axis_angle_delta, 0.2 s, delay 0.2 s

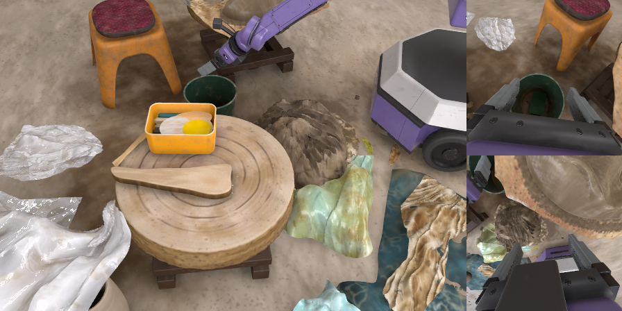R 555 62 465, 0 0 -100, 0 -100 0, 94. L 775 249 284, 70 -15 -70, -21 -98 0, 94. Camera 397 1337 1107, 19 -65 -74, -96 -27 0

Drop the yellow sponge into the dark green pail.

done
